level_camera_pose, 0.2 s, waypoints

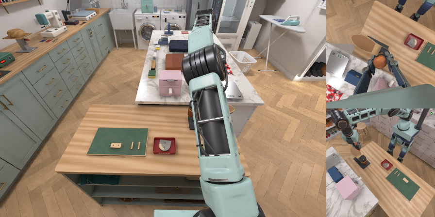R 210 419 637, 15 98 -15, -76 1 -66, 32. Base. Camera 765, 0 69 72, 100 0 0
R552605409515598485424501434032 B500500500

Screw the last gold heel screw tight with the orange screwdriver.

R552605409521597491451502413000
